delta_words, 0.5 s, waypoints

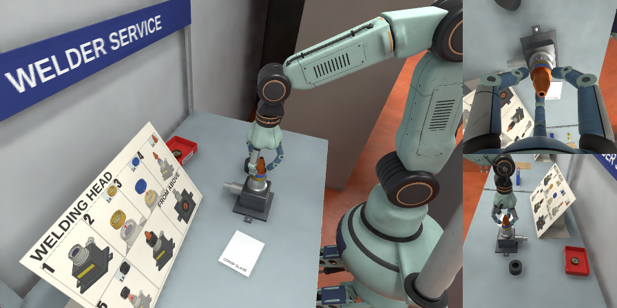R 109 501 562, 0 100 1, 50 1 -87, 43, tips 0 -29 146, 25 15 146, -25 15 146. Base. Camera 667, 4 64 77, 100 -6 0

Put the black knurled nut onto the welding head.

R up 53 away 3 open 4t500496500i503501500m497502500
